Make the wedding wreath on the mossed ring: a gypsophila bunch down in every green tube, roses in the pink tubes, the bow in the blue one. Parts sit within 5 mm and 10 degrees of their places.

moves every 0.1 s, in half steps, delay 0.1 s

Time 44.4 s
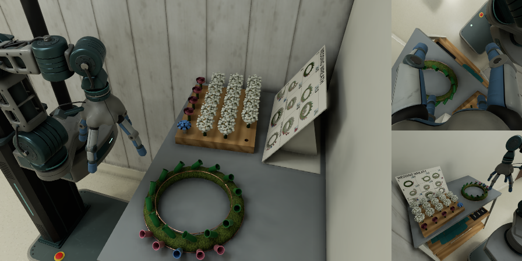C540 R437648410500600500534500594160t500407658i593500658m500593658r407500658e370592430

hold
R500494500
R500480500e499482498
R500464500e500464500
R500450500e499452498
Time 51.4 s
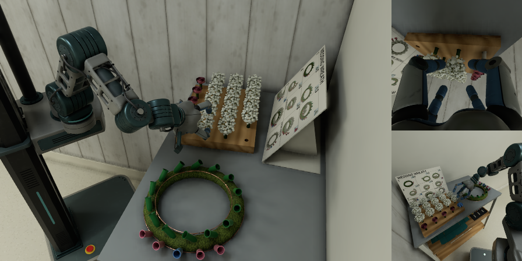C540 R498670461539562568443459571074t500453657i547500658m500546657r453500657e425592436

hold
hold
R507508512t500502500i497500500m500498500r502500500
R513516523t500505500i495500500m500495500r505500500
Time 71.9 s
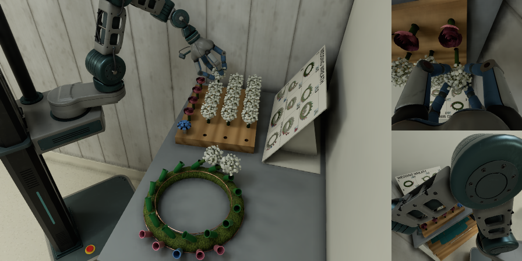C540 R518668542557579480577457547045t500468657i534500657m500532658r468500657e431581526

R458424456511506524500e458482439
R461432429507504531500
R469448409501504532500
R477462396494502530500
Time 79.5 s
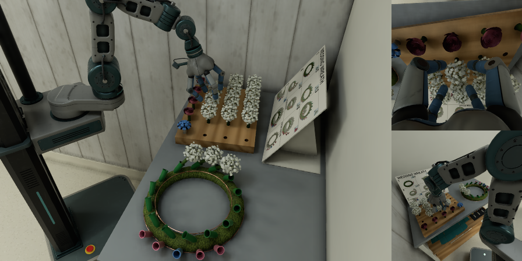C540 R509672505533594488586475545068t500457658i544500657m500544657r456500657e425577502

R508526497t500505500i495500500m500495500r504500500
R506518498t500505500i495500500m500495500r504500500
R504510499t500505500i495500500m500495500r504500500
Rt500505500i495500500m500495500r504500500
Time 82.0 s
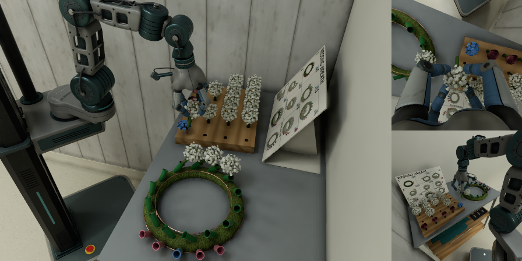C540 R493655456511599498568494573045t500469657i532500657m500533657r466500657e418577477

R480528435464484519500
R481530447464486519500
R478532457464488519500
R478530470464490519500
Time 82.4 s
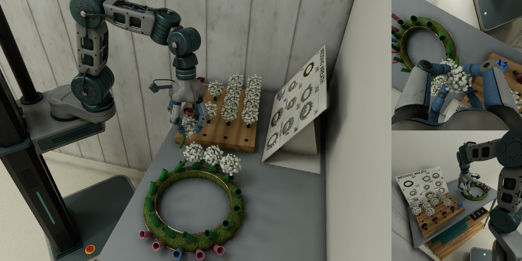C540 R489661441499597477558519579045t500469657i532500657m500533657r466500657e425579477

R480524480466492517500
R483522489471494515500
R485520493477494513500
R488516496484496508500
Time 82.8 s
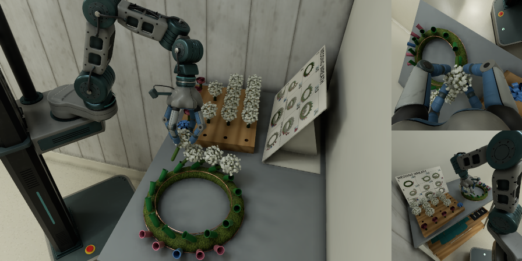C540 R484666435490590457549542576045t500469657i532500657m500533657r466500657e431580481

R490514497489498504500
R496508499
R498504501496500501500
hold
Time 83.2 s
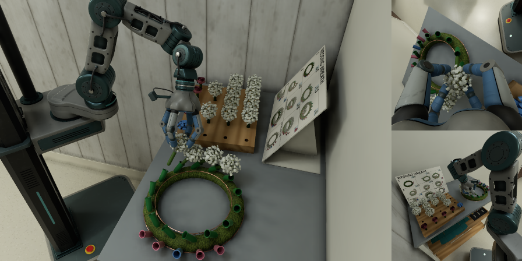C540 R482669434488585449546550573045t500469657i532500657m500533657r466500657e434581483

hold
R500498500
R497500499
R492506496501498497500
R489510493
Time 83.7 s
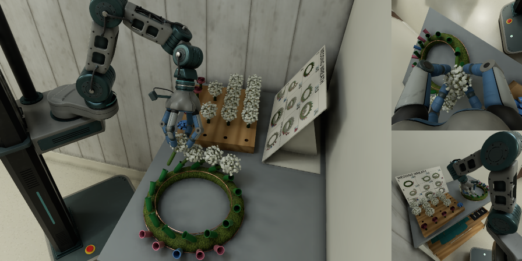C540 R482669434487585448546551573045t500469657i532500657m500533657r466500657e434581483

R488512491
R490514491
R491514488
R489516487t500513495i478501491r522501491
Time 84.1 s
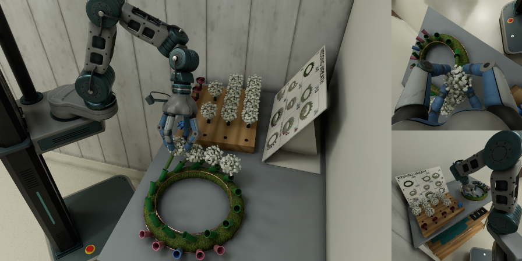C540 R480672432489585448545551573045t500469657i532500657m500533657r466500657e432580482

R486518486
R488518485
R489516487
R493512492
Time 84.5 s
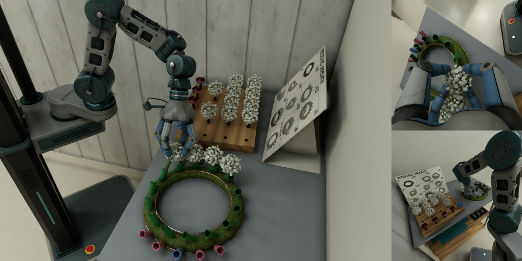C540 R477675429489585449546551573045t500469657i532500657m500533657r466500657e432580480

hold
R497500499
hold
hold
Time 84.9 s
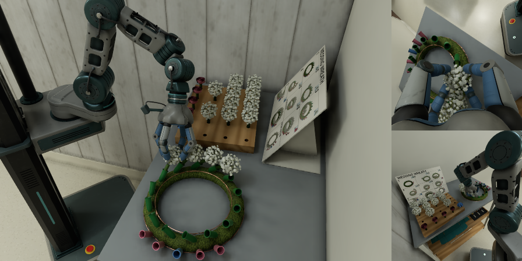C540 R476677428489585449546550573045t500469657i532500657m500533657r466500657e432580480

R500498500t500510497i483501494m500483494r517501494
Rt500503499i494500498m500494498r506500498
R501496502t500499500i501500500m500501500r499500500
R501496504t500497500i503500500m500503500r497500500
R502492506t500495500i505500500m500505500r495500500
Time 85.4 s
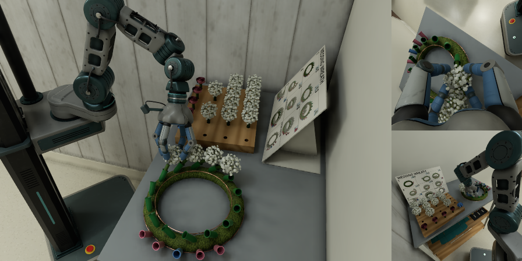C540 R476676428489585449546550573048t500467657i534500657m500535657r464500657e432580480

R501486508t500485500i513500500m500513500r486500500
R504474516t500487500i511500500m500511500r489500500
R507462525501500497500t500492500r494500500
R516454537505502492500
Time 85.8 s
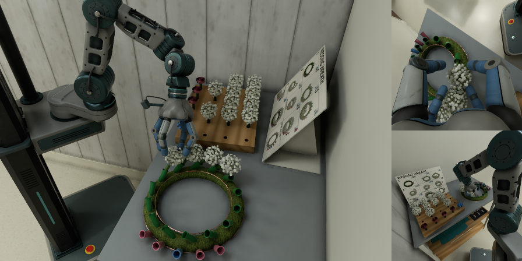C540 R477672431489585449546550573073t500454657i545500657m500546657r453500657e430580481

R525456544511506483500
R534464547515510477500
R542474551518510472500
R546482556519512472500
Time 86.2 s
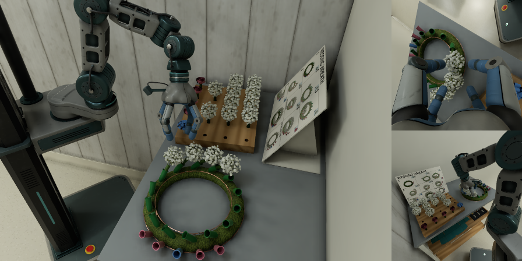C540 R483664440498590456555537575075t500453657i547500657m500547657r453500657e424578484

R549486559521512471500
R554490559524512472500
R554492561524512472500
R555496563525512474500e491500493
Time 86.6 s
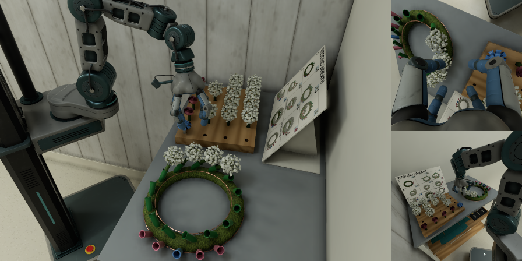C540 R492661452512594468566517573075t500453657i547500657m500547657r453500657e420577485

R557498562526510473500
R558502560527510475500
R555504559527512475500
R553510557530512476500
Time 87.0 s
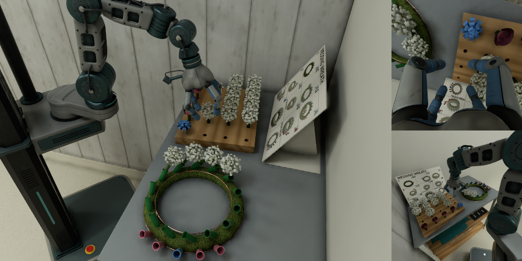C540 R506661467529595485573489567075t500453657i547500657m500547657r453500657e419577484

R549512552530512476500
R543516542528510479500
R536518534525508482500
R527520522522508485500
